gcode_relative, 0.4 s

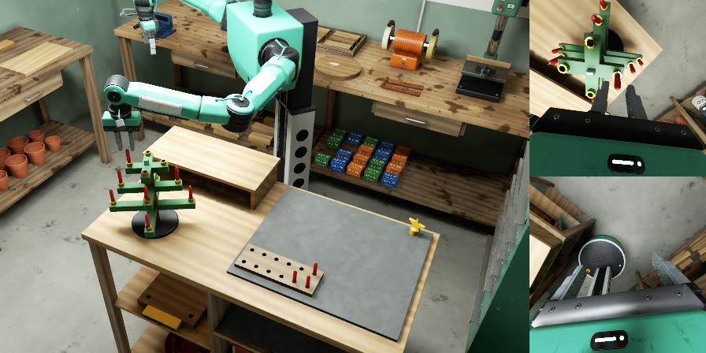R 462 -280 368, 0 0 -100, 0 -100 0, 110. L 713 402 348, 1 -1 -100, 93 -37 1, 28. Base. Camera 881 1820 1319, -33 -71 -62, -91 41 2

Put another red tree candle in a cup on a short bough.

T1 G91 G1 X0.1 Y-0.4 Z-0.1
T2 G91 G1 X-27.6 Y33.3 Z23.9 A0.1 B0.1 C-0.3 S28.1
